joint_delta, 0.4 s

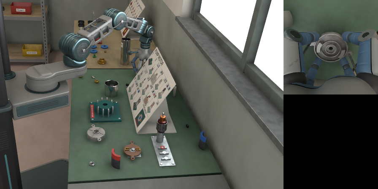R joints -1 -13 63 57 0 59 -20, 726 130 40, 0 0 -100, 83 56 0, 76, tips 0 -48 157, 48 0 157, 0 47 157, -47 0 157. Torso joints 581. Base. Camera -350 -1308 919, 52 69 -50, 82 -56 8

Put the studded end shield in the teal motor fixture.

R546436326705500472441485t500522494i465500488m500466487r534500487 B500500500
